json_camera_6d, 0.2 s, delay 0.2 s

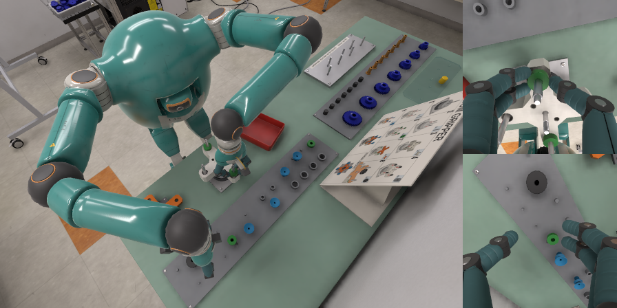R -60 245 596, 6 50 87, -22 -84 50, 54, tips 0 -36 145, 12 35 146, -12 35 146. L 5 52 722, 6 50 86, -87 45 -20, 21, tips 0 19 146, 12 -19 147, -12 -19 146. Base. Camera 756, -5 -50 -87
{"right": {"position": [-0.060, 0.245, 0.596], "rotation": [-0.975, 0.215, -0.058, -0.215, -0.842, 0.495], "gripper": 0.054, "thumb": [0.000, -0.036, 0.145], "index": [0.012, 0.035, 0.146], "middle": [-0.012, 0.035, 0.146]}, "left": {"position": [0.005, 0.052, 0.722], "rotation": [0.489, 0.740, -0.462, -0.870, 0.450, -0.199], "gripper": 0.021, "thumb": [0.000, 0.019, 0.146], "index": [0.012, -0.019, 0.147], "middle": [-0.012, -0.019, 0.146]}, "base": [0.000, 0.000, 0.000]}

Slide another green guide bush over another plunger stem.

{"right": {"position": [-0.016, 0.242, 0.649], "rotation": [-0.975, 0.215, -0.059, -0.216, -0.841, 0.497], "gripper": 0.055, "thumb": [0.000, -0.036, 0.145], "index": [0.012, 0.036, 0.146], "middle": [-0.012, 0.036, 0.146]}, "left": {"position": [0.006, 0.038, 0.701], "rotation": [0.474, 0.749, -0.463, -0.879, 0.434, -0.198], "gripper": 0.038, "thumb": [0.000, 0.032, 0.146], "index": [0.012, -0.031, 0.147], "middle": [-0.012, -0.031, 0.146]}, "base": [0.000, 0.000, 0.000]}
